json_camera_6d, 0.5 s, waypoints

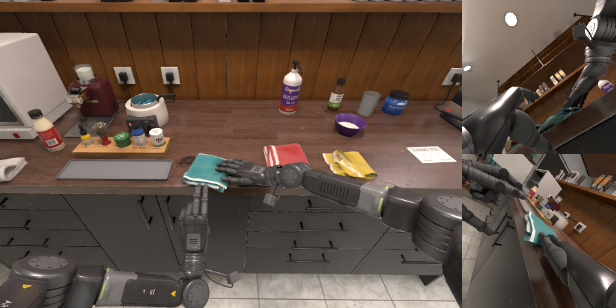R 29 117 744, -29 59 75, -78 -60 17, 30, tips 56 104 74, 27 143 97, 4 153 102, -18 145 97, -40 123 85. L -80 144 644, 1 -55 84, 0 84 55, 96, tips 15 12 123, 24 -106 124, 6 -106 126, -10 -40 66, -21 -39 59. Base. Head 0 39. Camera 1444, 0 -77 -64
{"right": {"position": [0.029, 0.117, 0.744], "rotation": [-0.555, 0.539, -0.634, -0.780, -0.603, 0.171], "gripper": 0.030, "thumb": [0.056, 0.104, 0.074], "index": [0.027, 0.143, 0.097], "middle": [0.004, 0.153, 0.102], "ring": [-0.018, 0.145, 0.097], "little": [-0.040, 0.123, 0.085]}, "left": {"position": [-0.080, 0.144, 0.644], "rotation": [1.000, 0.003, -0.008, 0.002, 0.837, 0.547], "gripper": 0.096, "thumb": [0.015, 0.012, 0.123], "index": [0.024, -0.106, 0.124], "middle": [0.006, -0.106, 0.126], "ring": [-0.010, -0.040, 0.066], "little": [-0.021, -0.039, 0.059]}, "base": [0.000, 0.000, 0.000], "head": [-0.002, 0.682]}

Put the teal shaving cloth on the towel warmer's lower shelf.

{"right": {"position": [0.032, 0.126, 0.735], "rotation": [-0.494, 0.560, -0.665, -0.816, -0.563, 0.132], "gripper": 0.028, "thumb": [0.056, 0.104, 0.075], "index": [0.027, 0.143, 0.097], "middle": [0.005, 0.152, 0.104], "ring": [-0.017, 0.144, 0.098], "little": [-0.040, 0.123, 0.086]}, "left": {"position": [-0.080, 0.144, 0.644], "rotation": [1.000, 0.003, -0.008, 0.002, 0.837, 0.546], "gripper": 0.096, "thumb": [0.015, 0.013, 0.123], "index": [0.024, -0.106, 0.124], "middle": [0.005, -0.106, 0.126], "ring": [-0.010, -0.040, 0.066], "little": [-0.022, -0.040, 0.059]}, "base": [0.000, 0.000, 0.000], "head": [0.000, 0.680]}
